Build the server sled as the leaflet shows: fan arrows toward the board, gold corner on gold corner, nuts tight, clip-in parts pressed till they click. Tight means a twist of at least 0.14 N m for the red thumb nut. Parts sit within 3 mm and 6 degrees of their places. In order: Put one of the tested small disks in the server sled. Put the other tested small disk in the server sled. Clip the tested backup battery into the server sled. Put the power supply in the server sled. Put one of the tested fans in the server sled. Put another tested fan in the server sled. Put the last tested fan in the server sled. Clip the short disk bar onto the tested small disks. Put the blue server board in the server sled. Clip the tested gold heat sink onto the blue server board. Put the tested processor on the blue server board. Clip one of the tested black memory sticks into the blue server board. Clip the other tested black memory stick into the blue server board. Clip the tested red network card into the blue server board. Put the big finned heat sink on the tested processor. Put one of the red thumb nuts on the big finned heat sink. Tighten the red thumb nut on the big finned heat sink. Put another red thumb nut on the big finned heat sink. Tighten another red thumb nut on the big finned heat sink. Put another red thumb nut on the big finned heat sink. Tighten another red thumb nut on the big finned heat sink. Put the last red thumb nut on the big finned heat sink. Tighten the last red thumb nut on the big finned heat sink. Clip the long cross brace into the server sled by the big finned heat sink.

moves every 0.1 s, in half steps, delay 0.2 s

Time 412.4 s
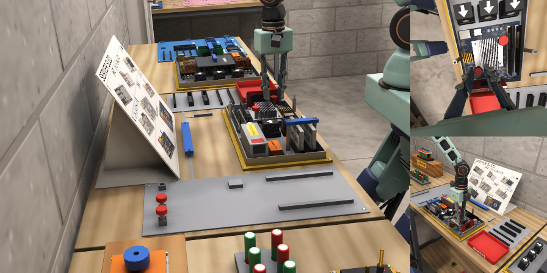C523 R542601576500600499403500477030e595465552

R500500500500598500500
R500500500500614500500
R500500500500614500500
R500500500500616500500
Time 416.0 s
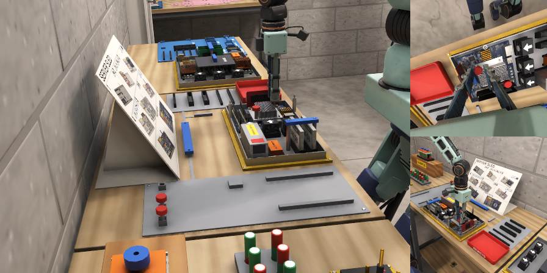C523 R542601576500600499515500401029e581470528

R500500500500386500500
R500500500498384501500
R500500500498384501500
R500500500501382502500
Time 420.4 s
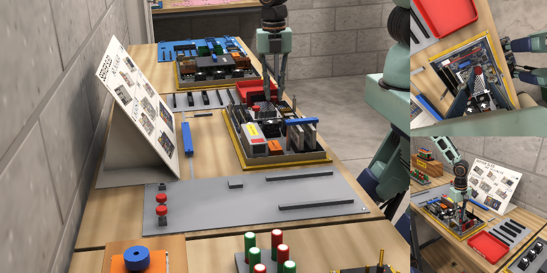C523 R542601577499600499599500483020e588467538

R499498498499616498500
R500498500499616498500
R500498500499614498500
R500498500499614498500
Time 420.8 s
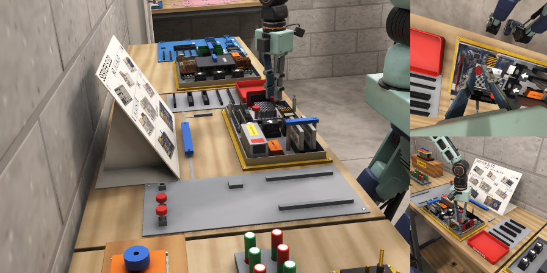C523 R542601577499600499550500414020e585468533

R500498500499616498500
R500498500499618498500e468524453
R500498500499610498500
R498498501502568499500
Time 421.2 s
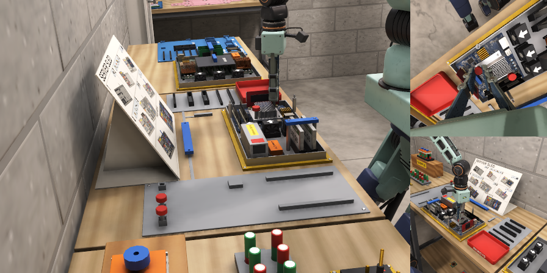C523 R542601577499600499467499406020e580471526

hold
hold
hold
R500498500500450500510
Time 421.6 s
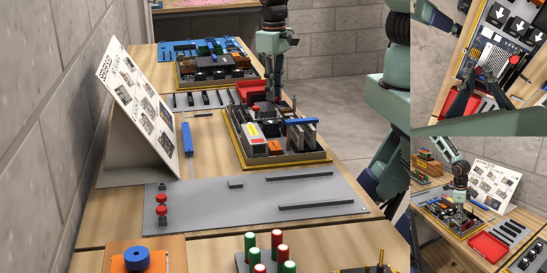C523 R542601577499600499431499427020e576474519

R500498500500402500509
R500498500502384499500
R500500500503382501500
R499500498500382500500
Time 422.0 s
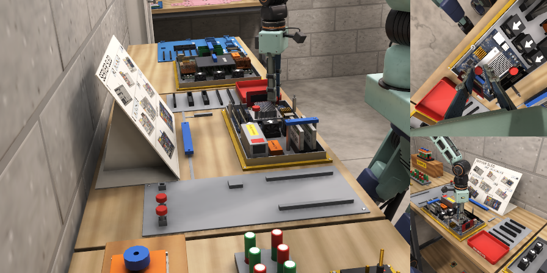C523 R542601577500600499471499404030e578472523

R500500500498384501500
R500500500498384501500
R502500499501384502500
R500500500501386502500
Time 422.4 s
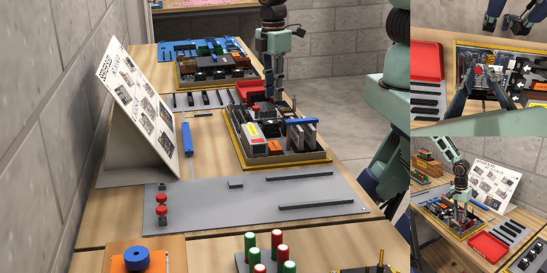C523 R542601576500600499556499417030e583469531

R500500500500384500500
R498500501500384500500
R500500500500384500500
R502500499500384500500
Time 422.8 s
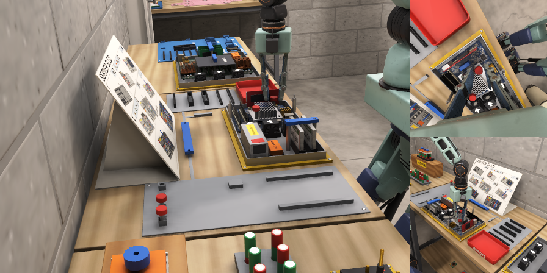C523 R542601576500600500599500489030e587467537

R500500500498384501500
R500500500498384501500
R500500500501384502500
R500500500501384502500
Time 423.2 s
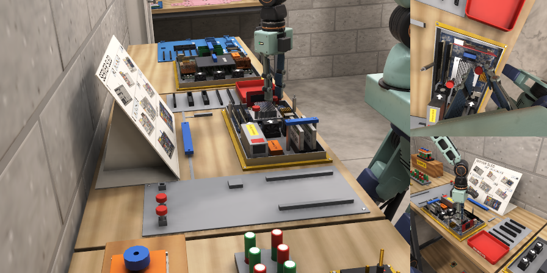C523 R542601576500600499572501569030e590466541

R500498500500384500500
R500498500500384500500
R500500500500384500500
R500502500500384500500
